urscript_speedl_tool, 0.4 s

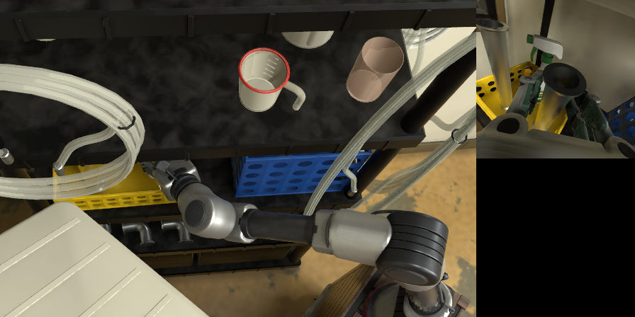R -85 1212 502, -51 39 76, 82 -3 57, 48. Camera 1458, 8 93 37, 100 -9 0

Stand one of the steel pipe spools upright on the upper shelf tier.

speedl(in_tool([0.053, -0.029, -0.119, -0.02, -0.01, 0.01]), a=5)
rq_move(167)
